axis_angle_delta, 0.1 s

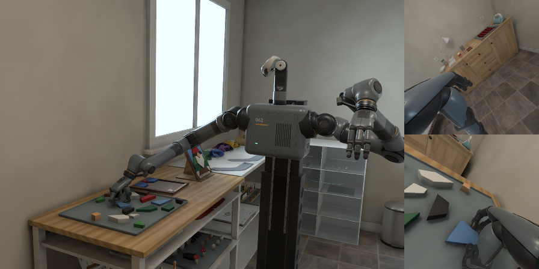R 454 -633 8, 0 0 -100, 91 -41 0, 18, tips 17 22 107, 26 69 108, 6 43 72, -13 40 64. L 480 371 397, 0 0 -100, -100 0 0, 96, tips 17 13 122, 29 -106 123, 6 -107 125, -18 -107 121. Base. Camera 1663 438 603, -87 -46 -15, -47 88 3

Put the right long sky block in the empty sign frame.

right position: 0.0 0.0 0.0; gripper: 0.3; thumb: 0.1 0.3 -0.1; index: 0.0 -0.3 -0.1; middle: 0.0 0.0 -0.2; ring: 0.0 0.0 -0.2
base: 0.0 0.0 0.0
